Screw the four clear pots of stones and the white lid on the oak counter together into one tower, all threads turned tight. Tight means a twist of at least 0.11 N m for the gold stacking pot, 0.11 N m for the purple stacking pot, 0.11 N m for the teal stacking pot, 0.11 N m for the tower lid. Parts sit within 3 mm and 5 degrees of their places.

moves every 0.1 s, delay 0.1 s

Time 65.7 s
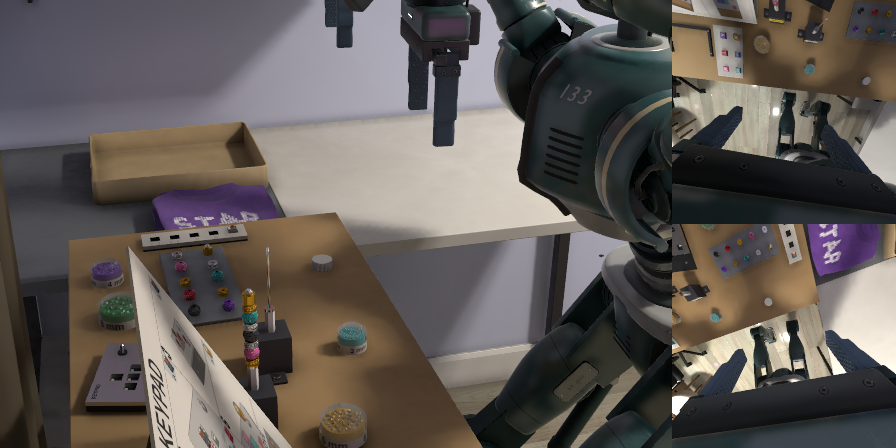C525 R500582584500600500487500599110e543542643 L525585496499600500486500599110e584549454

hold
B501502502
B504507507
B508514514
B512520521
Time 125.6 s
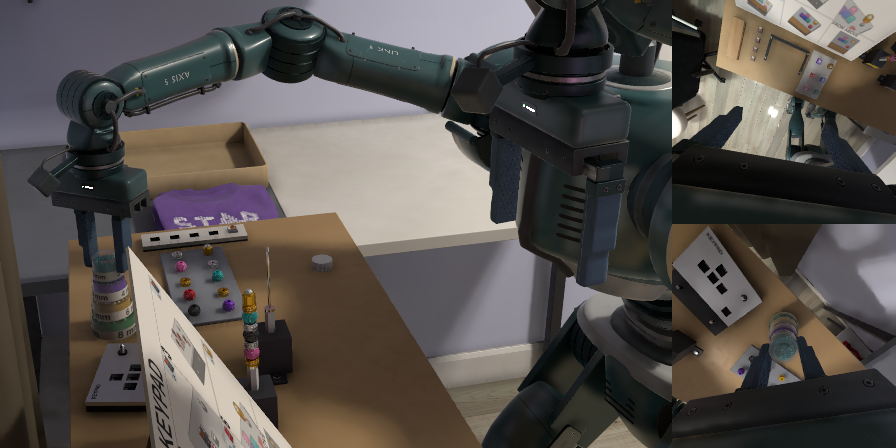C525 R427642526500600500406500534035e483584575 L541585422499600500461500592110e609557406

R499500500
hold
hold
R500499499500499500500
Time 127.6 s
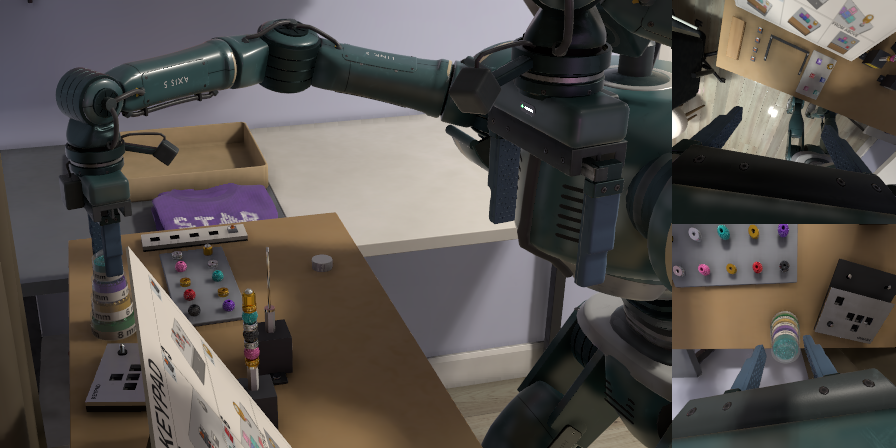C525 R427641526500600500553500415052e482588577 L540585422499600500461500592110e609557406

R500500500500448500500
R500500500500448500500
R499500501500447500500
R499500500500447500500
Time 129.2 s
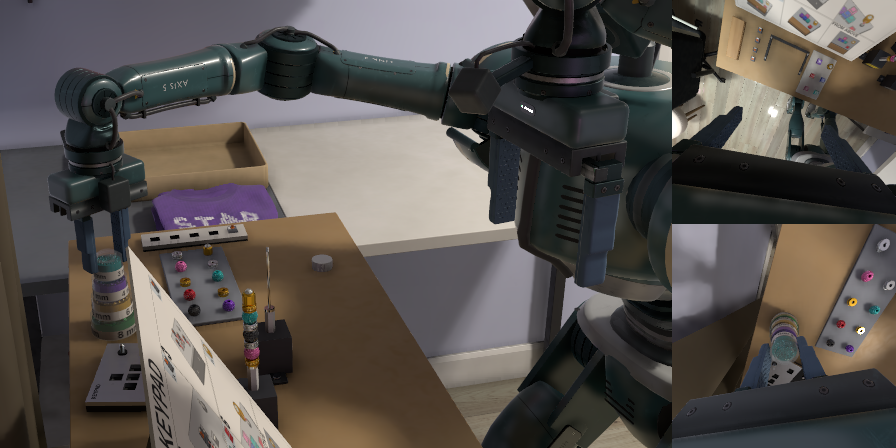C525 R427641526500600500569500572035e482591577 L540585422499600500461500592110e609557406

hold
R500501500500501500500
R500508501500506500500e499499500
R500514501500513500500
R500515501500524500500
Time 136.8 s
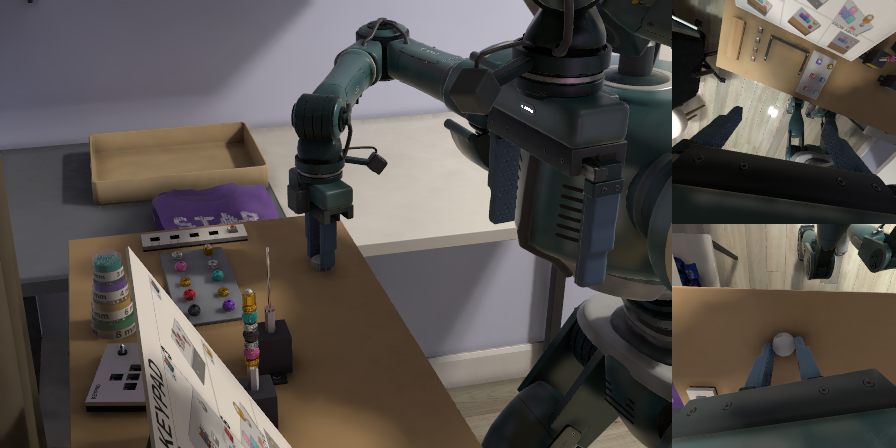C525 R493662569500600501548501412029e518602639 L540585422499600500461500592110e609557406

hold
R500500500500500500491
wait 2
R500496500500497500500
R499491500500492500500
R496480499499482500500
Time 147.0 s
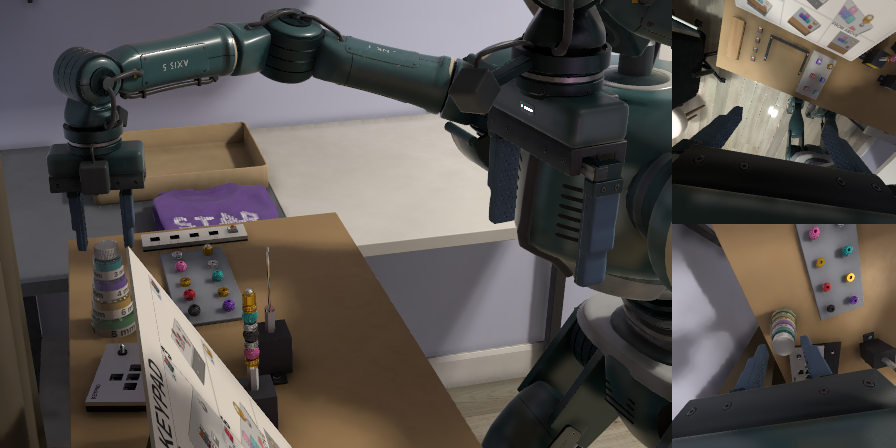C525 R427635527500600501595500531045e483585576 L540585422499600500461500592110e609557406

R500500500500465500500
R500500499500480500500
hold
hold
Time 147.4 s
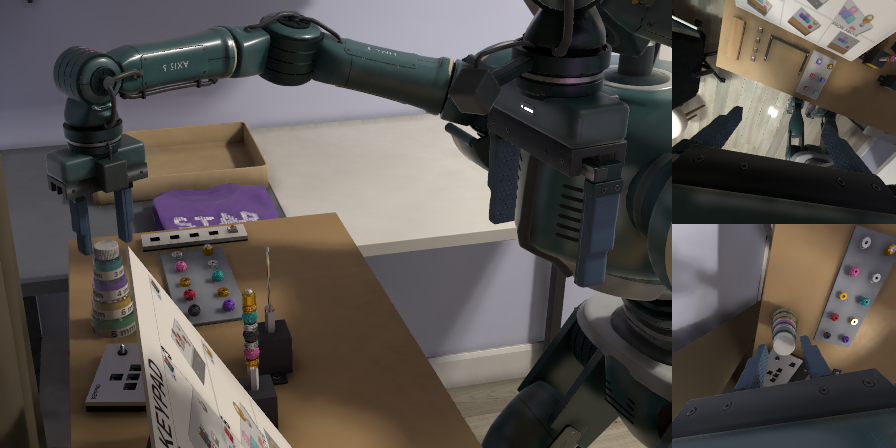C525 R427635527500600500574500568045e483585576 L540585422499600500461500592110e609557406

R500500500500500500474
hold
hold
hold
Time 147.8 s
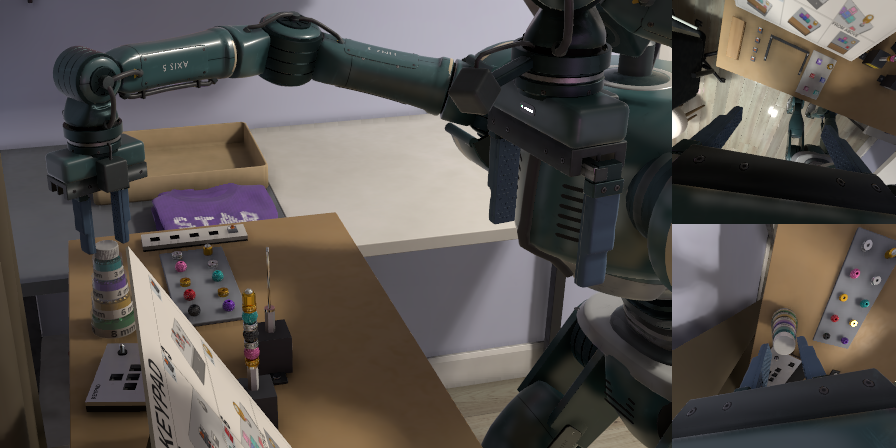C525 R427635527500600500573500568032e483585576 L540585422499600500461500592110e609557406

hold
hold
R500502500500501500500
R500508500500506500500
R500513500500513500500
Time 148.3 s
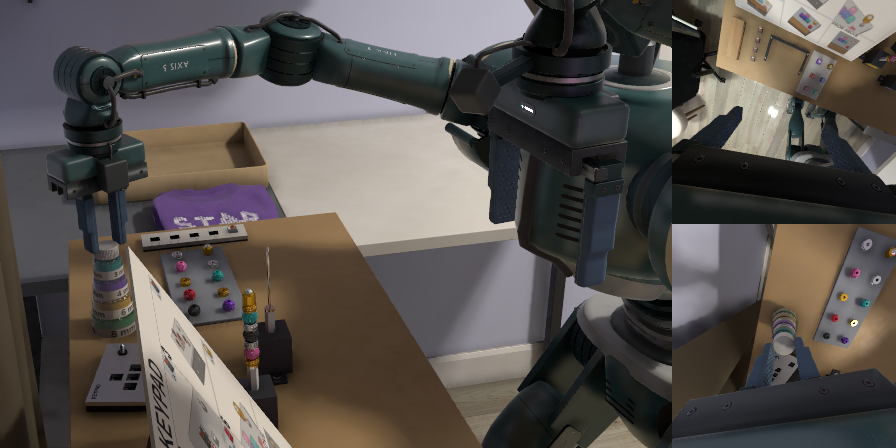C525 R427635527500600500574500567028e483585576 L540585422499600500461500592110e609557406

R500514500500524499500
R500514501500535499500
R500514501500544499500
R500514501500550498500
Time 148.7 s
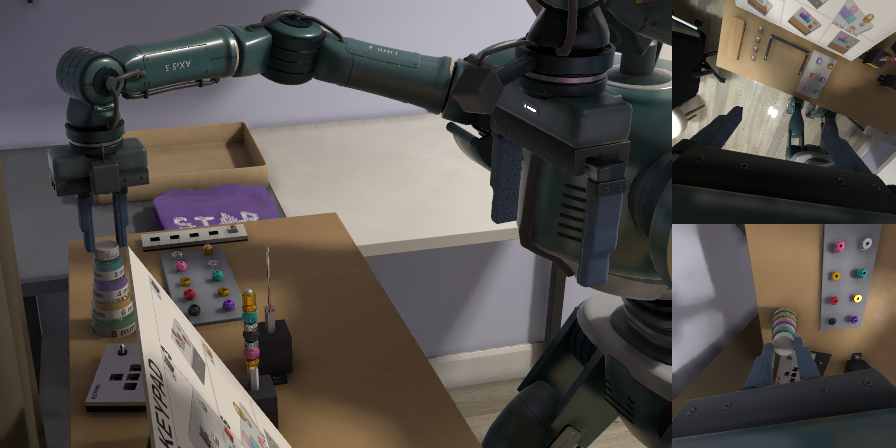C525 R427635527498600499597502523028e483585577 L541585422499600500461500592110e609557406

R501514501500551498500e499499498
R501514501501552498500
R501514500501552498500
R502514500500553498500
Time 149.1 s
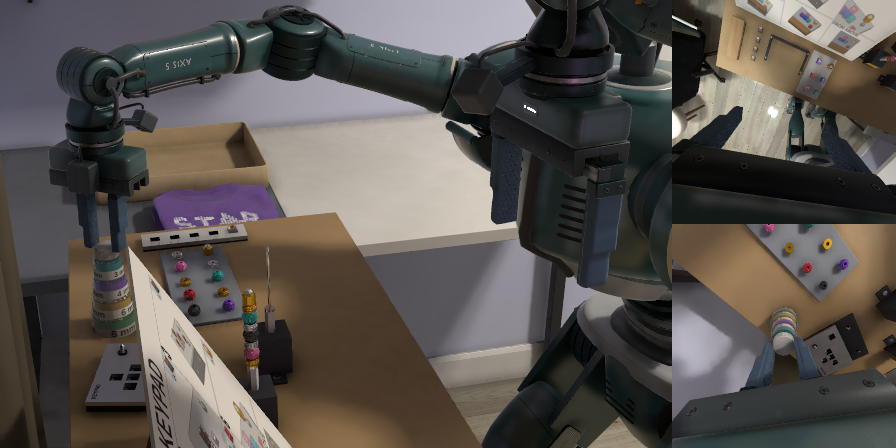C525 R427635527498600500590502457028e483584577 L541585422499600500461500592110e609557406

R502514500500552498500
R502514500500552497500
R502513500500552497500
R502513499500552498500
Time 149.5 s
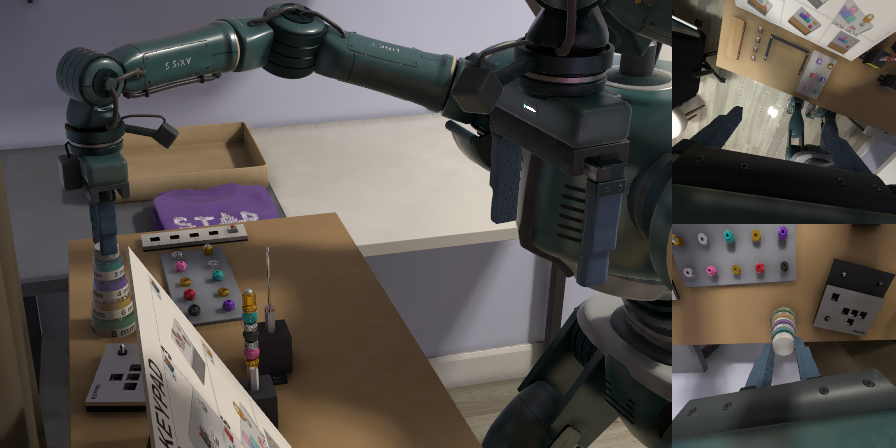C525 R427635527498600500535500406028e483583576 L541585422499600500461500592110e609557406

R502513499500552498500
R502513499500552498500e500498497
R502513498500552498500
R502513498500552498500
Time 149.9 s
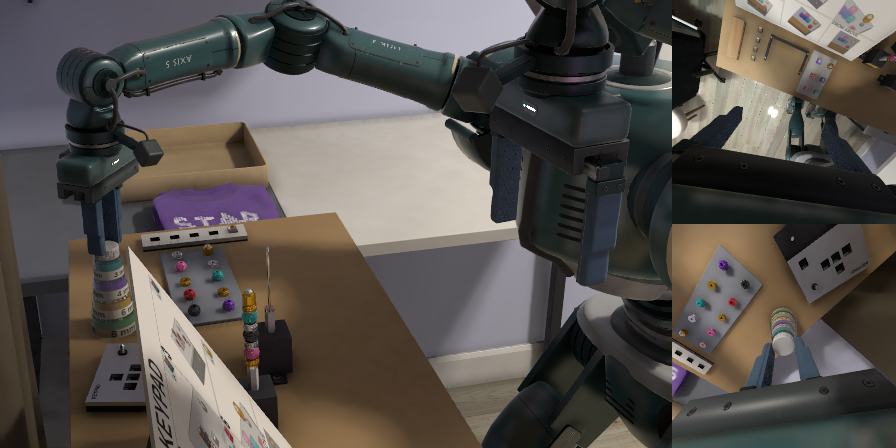C525 R427635527498600500449499414028e484580575 L541585422499600500461500592110e609557406

R502513498499551498500
R502513498499552498500
R501513498500552498500
R501513498500551498500
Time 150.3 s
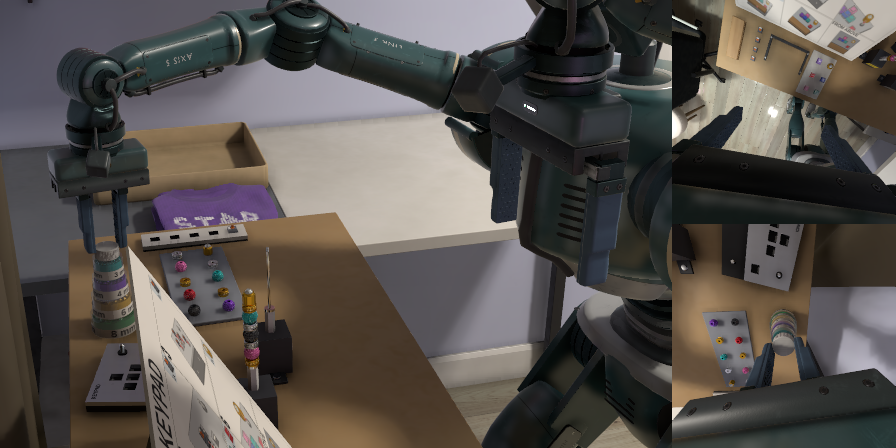C525 R427635527498600500407498464028e484579575 L541585422499600500461500592110e609557406

R501513498500545498500
R500513499500537499500
R500512499500528499500
R499511499500519499500e501499498
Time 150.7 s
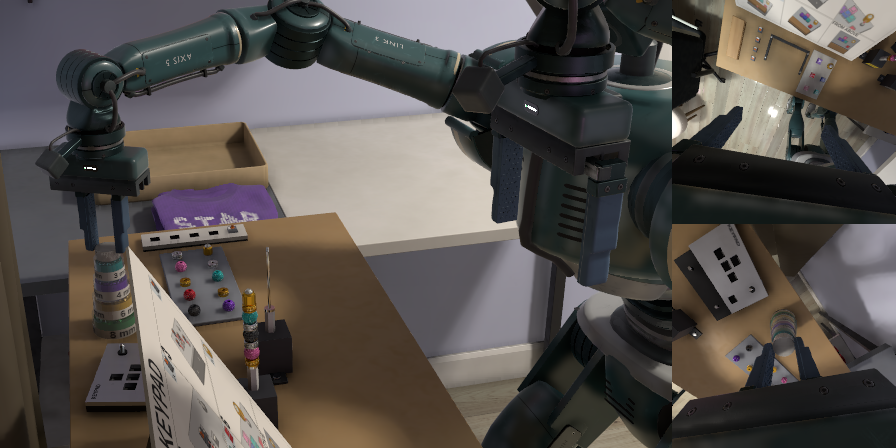C525 R427636527499600501404499528028e485578574 L541585422499600500461500592110e609557406

R498511500500510499500
R498511500500504500500
hold
hold
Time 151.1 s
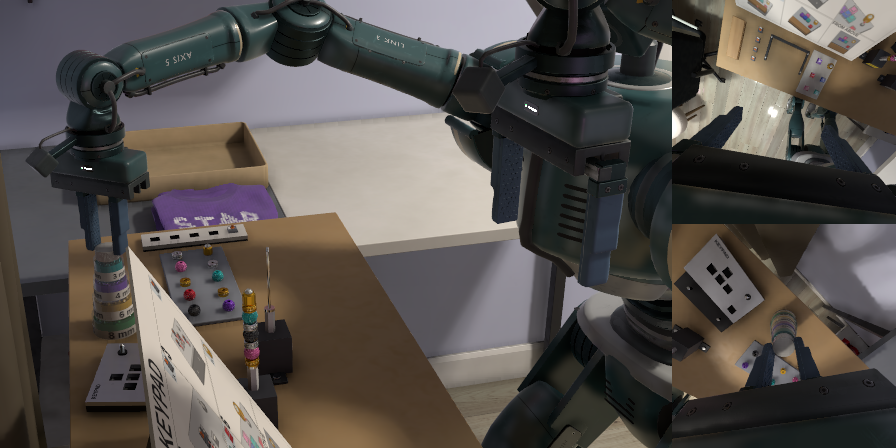C525 R427636526499600500407499536028e485577574 L541585422499600500461500592110e609557406

R498506501
R498503501501500499517
R499502501
hold
R500499500
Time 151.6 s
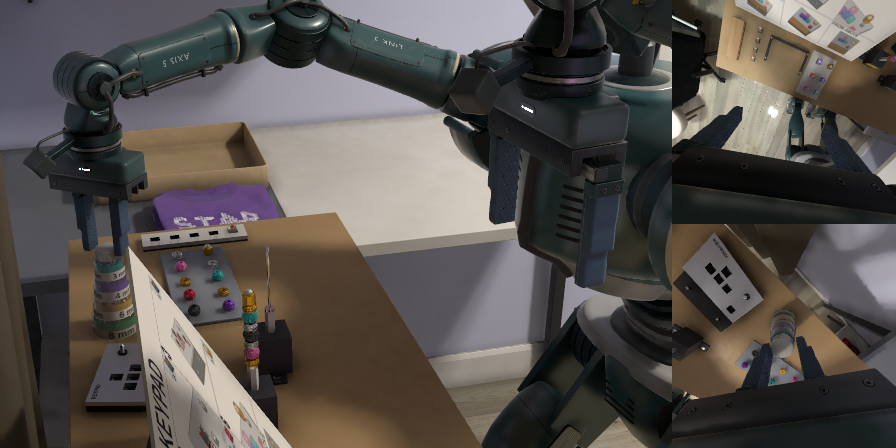C525 R427636527500600501407500536043e485578573 L540585422500600500461500592110e609557406

R500499500500499501500
R500499499500492501500
R500498500500485500500
R500498500500481500500
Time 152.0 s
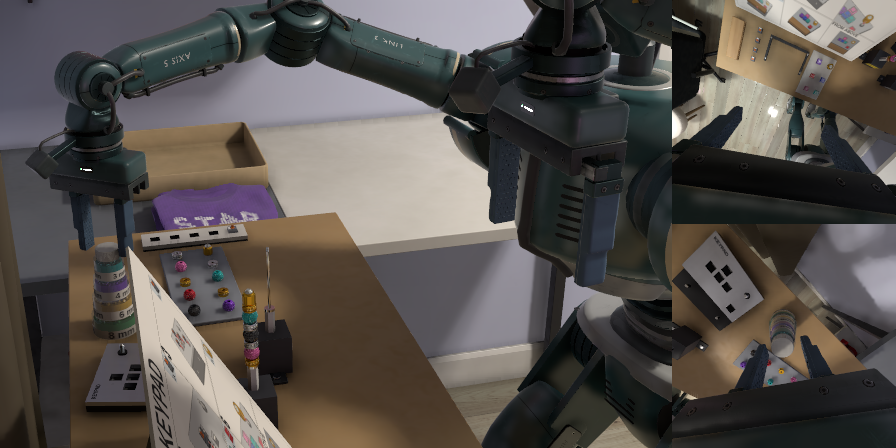C525 R427636526499600501405499531045e485577574 L540585422499600500461500592110e609557406

R500499500500480500500
R500500500500480500500
R500501500500481500500
R500501500500488500500
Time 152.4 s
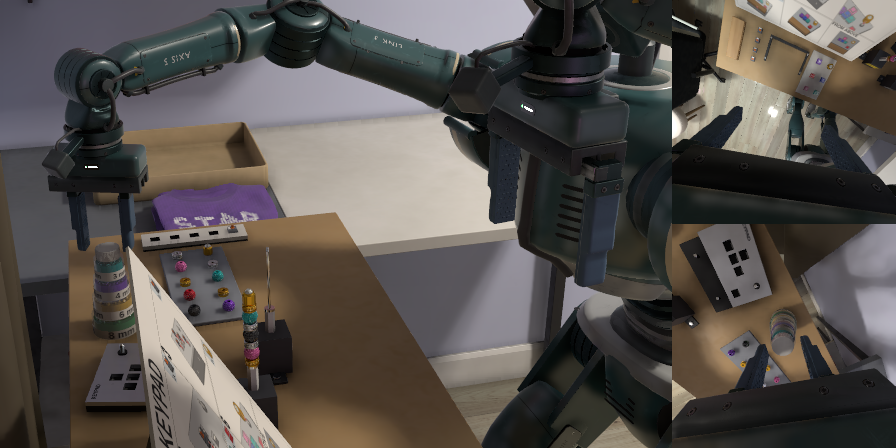C525 R427635526500600500400500502045e485578574 L540585422499600500461500592110e609557406

hold
hold
R500500500500500500474
hold
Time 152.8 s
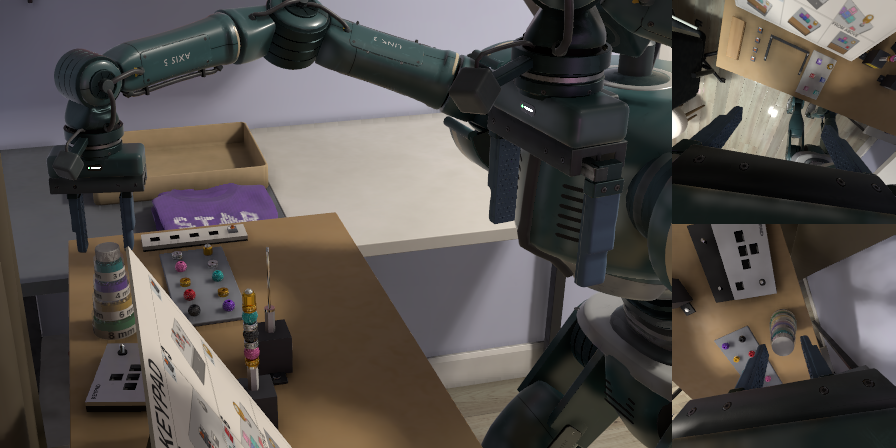C525 R427635526500600500400500491045e485578574 L540585422499600500461500592110e609557406

hold
hold
hold
hold
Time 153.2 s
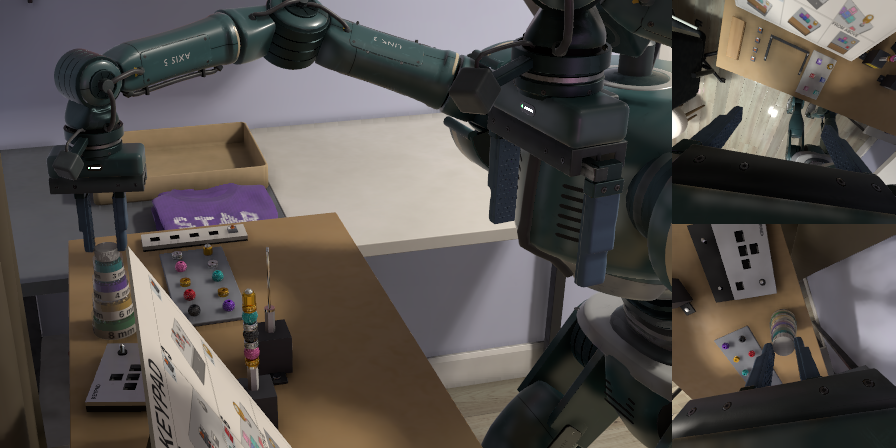C525 R427635526500600500400500491028e485578574 L540585422499600500461500592110e609557406

R500501500500501500500
R500507500500506500500
R500513500500512500500
R499515501500517499500
R499515501500522499500
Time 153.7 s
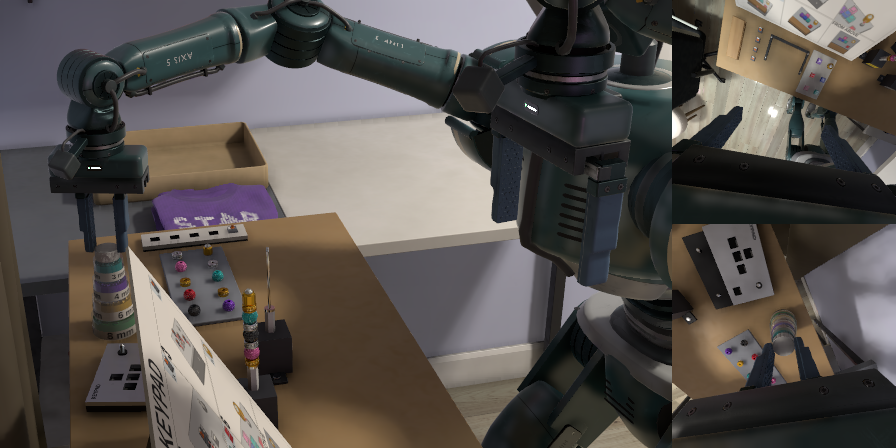C525 R427635526499600499400499506028e485578574 L541585422499600500461500592110e609557406

R499514502501524499500
R499513502501523499500
R499512501501514499500
R499512501
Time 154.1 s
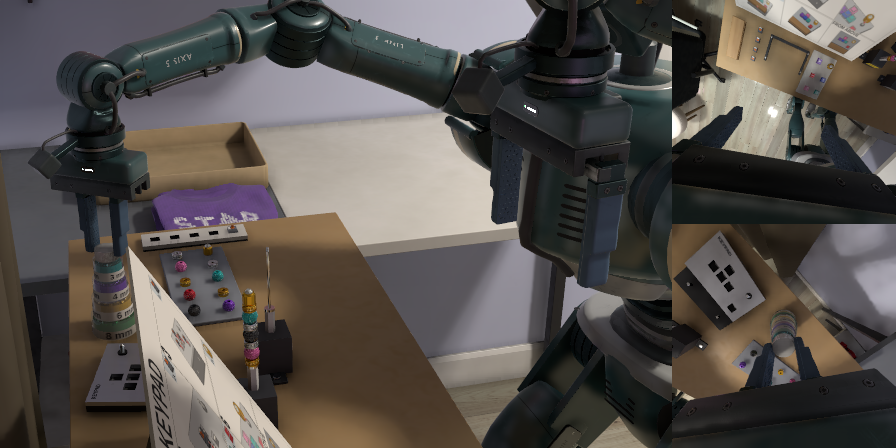C525 R427636526499600500406499534028e485578574 L541585422499600500461500592110e609557406

R499512502501502499500
hold
R499511502
R499507502
R499503502501501499517
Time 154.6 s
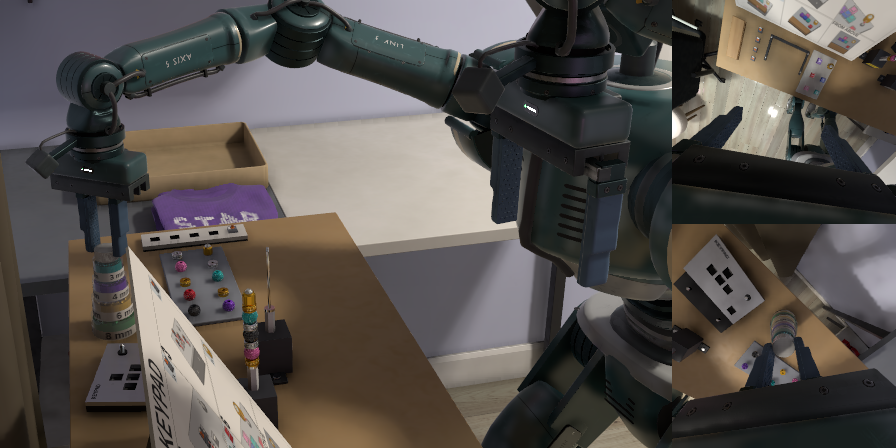C525 R427636526499600500407499536028e485578574 L541585422499600500461500592110e609557406

R499502501
hold
hold
R500501500
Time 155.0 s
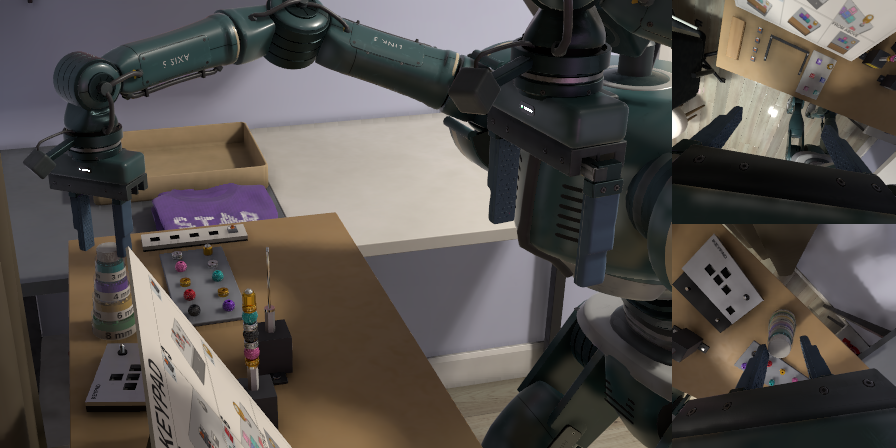C525 R427636526500600500407500536045e485578573 L540585422499600500461500592110e609557406

hold
hold
R500498500500500500534
R500494500
R502485501
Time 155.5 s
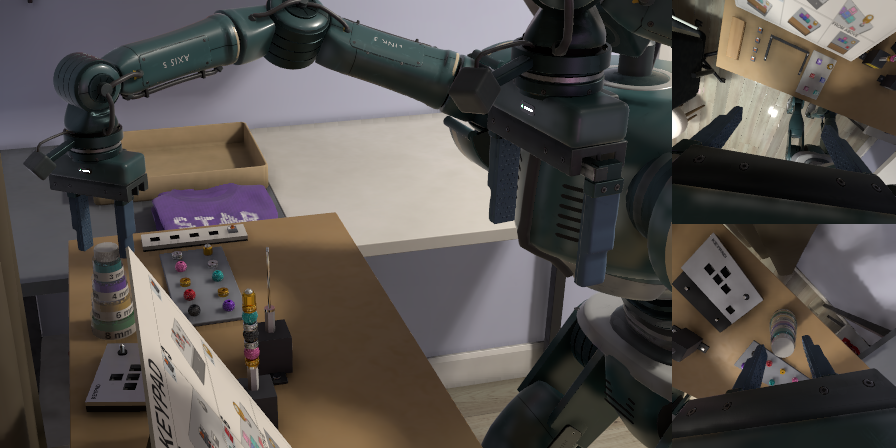C525 R427636527500600501407500536054e485578573 L540585422499600500461500592110e609557406

R504477503
R510470508
R516466512
R519467514
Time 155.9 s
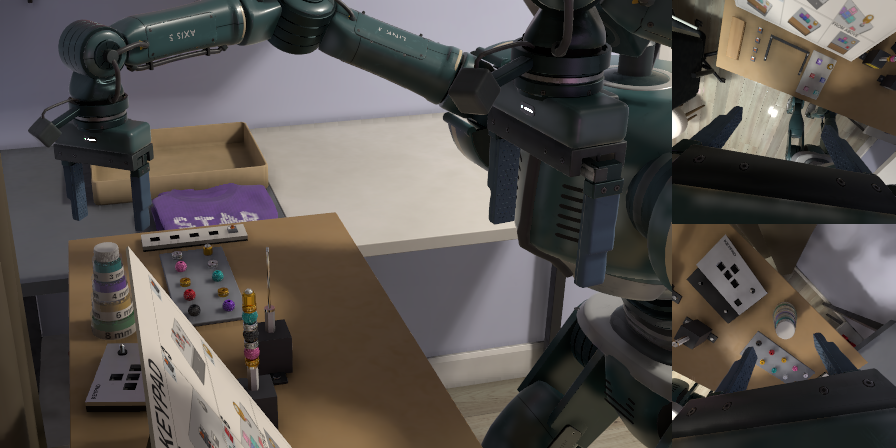C525 R430625529500600500407500536079e487574576 L540585422499600500461500592110e609557406

R518472514
R512481510e509488513
R506490505e506492506
R503496502
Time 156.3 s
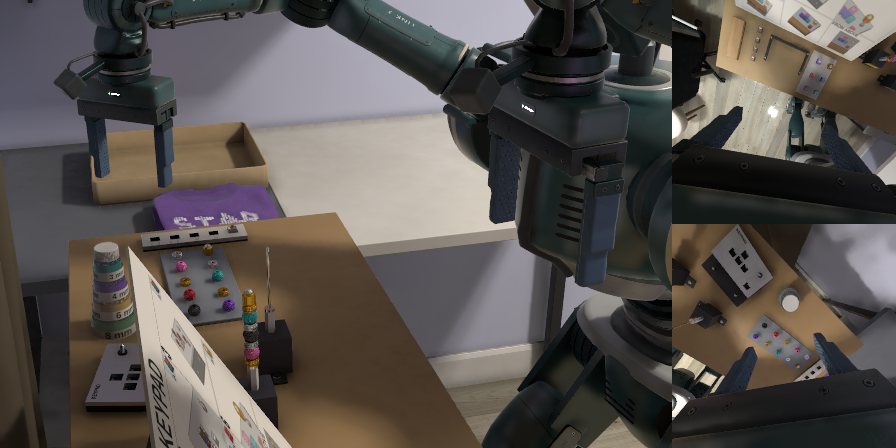C525 R437614534500600500407500536079e491566584 L540585422499600500461500592110e609557406

R501500501
hold
hold
hold
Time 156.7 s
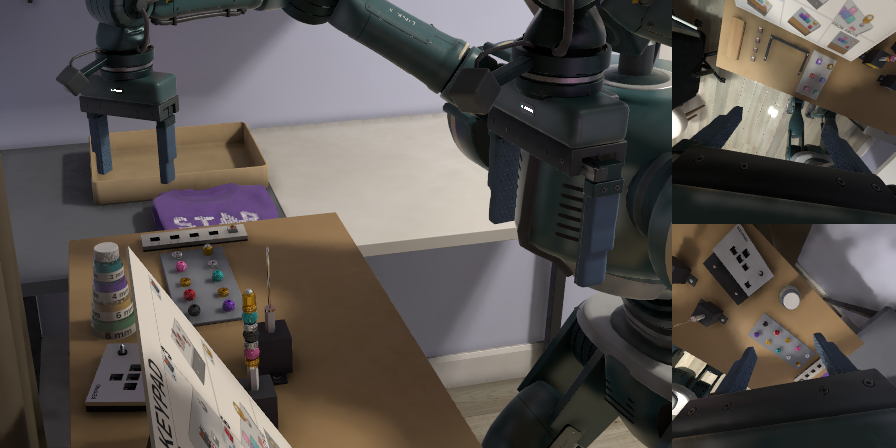C525 R437614534500600500407500536079e492566585 L540585422499600500461500592110e609557406

hold
hold
hold
hold
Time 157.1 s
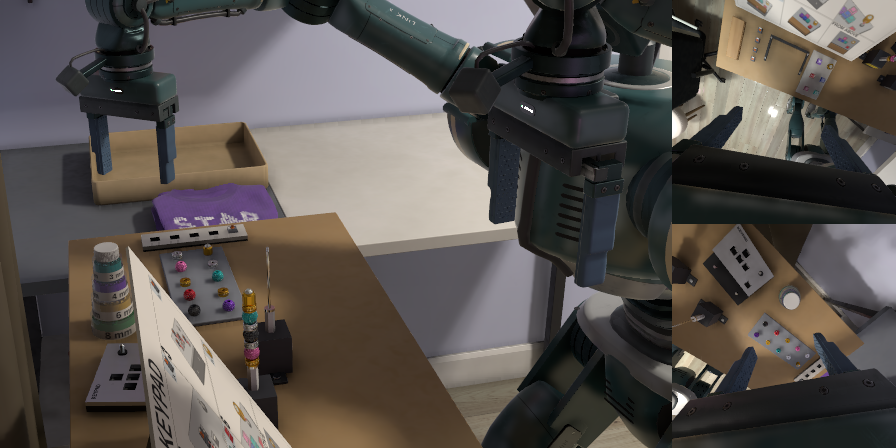C525 R437614534500600500407500536079e491566585 L540585422499600500461500592110e609557406

hold
hold
hold
hold
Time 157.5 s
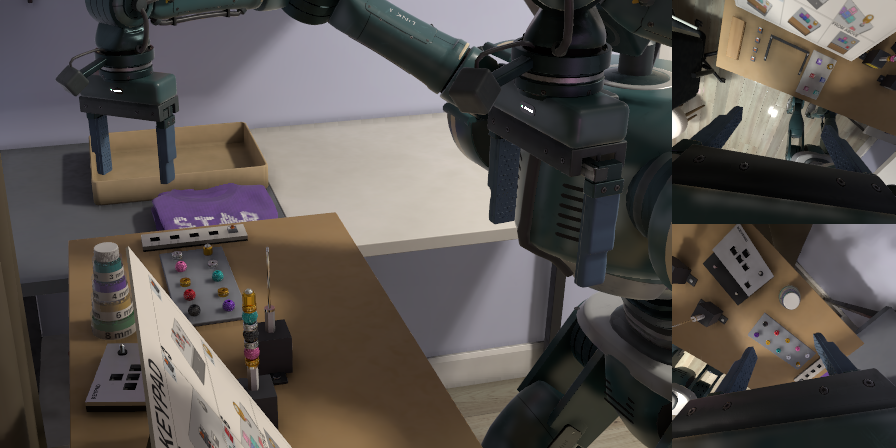C525 R437614534500600500407500536079e491566585 L540585422499600500461500592110e609557406

done
